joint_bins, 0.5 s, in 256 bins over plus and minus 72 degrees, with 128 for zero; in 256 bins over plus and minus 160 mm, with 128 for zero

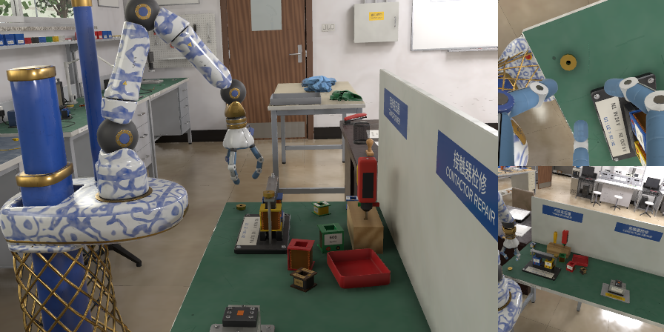R joints -39 12 -21 130 6 37 63, 387 115 116, 5 0 -100, 67 -74 3, 59, tips 0 -37 146, 32 19 146, -32 18 147. Torso joints 511. Base. Camera 575 -1365 545, -11 96 -26, 99 10 -4

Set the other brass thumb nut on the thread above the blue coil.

133 143 140 128 131 119 96 106 128 128 128 128 128 128 128 128 128 128 128 128 128
